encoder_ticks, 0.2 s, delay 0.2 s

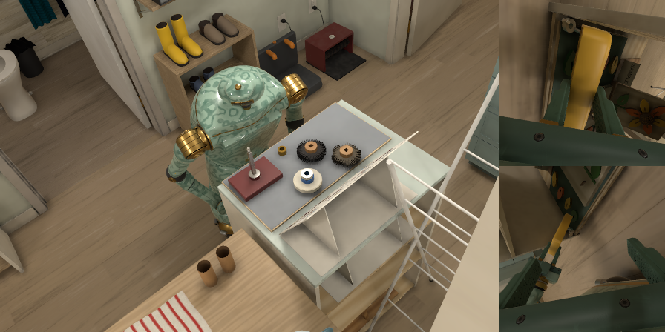R joints -4 18 -33 81 -53 15 -67, 272 -67 267, 47 64 -60, -25 -56 -79, 110. L joints 7 12 -25 61 -89 -25 39, 362 244 183, 67 7 -74, 74 8 67, 29. Torso joints 13. Base. Camera 1426 -504 2113, -61 24 -76, 52 84 -15
2000,2255,1669,2967,1443,2217,1287,110,2125,2184,1760,2740,1034,1758,2493,29,13,0,0,2048

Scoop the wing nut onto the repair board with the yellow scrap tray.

2000,2255,1670,2967,1443,2218,1286,110,2209,2177,1727,2635,999,1758,2567,19,13,0,0,2048
